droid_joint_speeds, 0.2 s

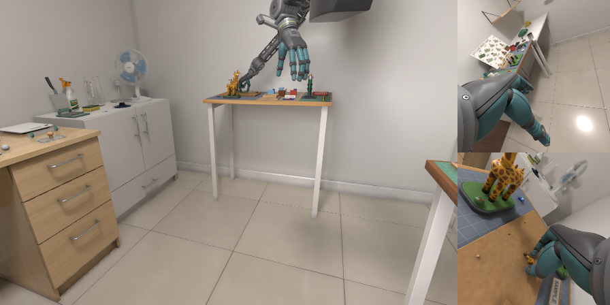R joints -25 78 -20 78 21 -12 54, 361 -692 847, -4 -26 -96, 99 -15 0, 13, tips 15 27 125, 15 66 125, 6 44 74, -10 40 66. L joints -46 104 7 140 -124 90 -6, 272 409 1017, 7 -4 -100, 27 -96 6, 96, tips 15 12 123, 21 -106 124, 4 -106 125, -13 -107 122. Torso joints 506. Base. Camera 443 1232 1063, 3 -94 -34, -100 -1 -3

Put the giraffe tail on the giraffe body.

[0.00, 0.00, 0.00, 0.00, 0.00, 0.00, 0.00, 0.93, -0.002, 0.029, 0.003, -0.002, -0.026, 0.002, 0.000, 0.000, 0.000, 0.000, 0.000, 0.000, 0.01, 0.00, 0.00, 0.00, 0.00, 0.00, 0.00, 0.00, 0.000, 0.000, 0.000, 0.000, 0.000, 0.000, 0.000, 0.000, 0.000, 0.000, 0.000, 0.000, 0.000, 0.000, 0.000, 0.00]
